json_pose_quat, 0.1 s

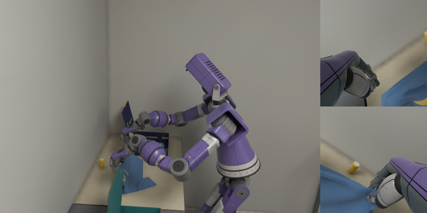R 614 -141 157, 8 0 -100, 100 5 8, 1, tips 16 41 123, 21 57 125, 4 56 125, -12 51 122. L 598 174 159, 9 1 -100, -99 -5 -9, 0, tips 14 -55 118, 21 -55 125, 4 -50 122, -12 -51 122. Base. Camera 263 1524 1008, 8 -94 -32, -99 -9 4
{"right": {"position": [0.614, -0.141, 0.157], "rotation": [0.029, 0.689, 0.723, 0.029], "gripper": 0.001, "thumb": [0.016, 0.041, 0.123], "index": [0.021, 0.057, 0.125], "middle": [0.004, 0.056, 0.125], "ring": [-0.012, 0.051, 0.122]}, "left": {"position": [0.598, 0.174, 0.159], "rotation": [0.032, -0.725, 0.688, -0.029], "gripper": 0.000, "thumb": [0.014, -0.055, 0.118], "index": [0.021, -0.055, 0.125], "middle": [0.004, -0.050, 0.122], "ring": [-0.012, -0.051, 0.122]}, "base": [0.000, 0.000, 0.000]}

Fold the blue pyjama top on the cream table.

{"right": {"position": [0.617, -0.141, 0.181], "rotation": [0.036, 0.689, 0.723, 0.041], "gripper": 0.000, "thumb": [0.016, 0.051, 0.119], "index": [0.021, 0.048, 0.122], "middle": [0.004, 0.053, 0.123], "ring": [-0.012, 0.052, 0.122]}, "left": {"position": [0.601, 0.175, 0.183], "rotation": [0.041, -0.724, 0.687, -0.039], "thumb": [0.020, -0.080, 0.101], "index": [0.020, -0.032, 0.113], "middle": [0.005, -0.043, 0.119]}}
